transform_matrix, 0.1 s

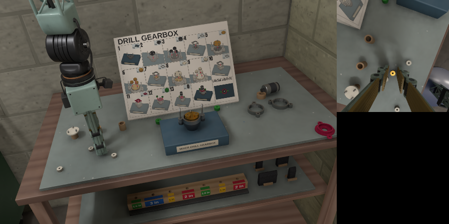R 595 -188 38, 0 0 -100, -98 -19 0, 28. Camera -162 -364 637, 82 -6 -56, -15 -98 -11
matrix: 0.189 -0.982 0.000 0.595 -0.982 -0.189 0.000 -0.188 0.000 0.000 -1.000 0.038; gripper: 0.028

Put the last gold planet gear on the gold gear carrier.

matrix: 0.189 -0.982 0.001 0.595 -0.982 -0.189 0.000 -0.188 0.000 -0.001 -1.000 0.038; gripper: 0.010
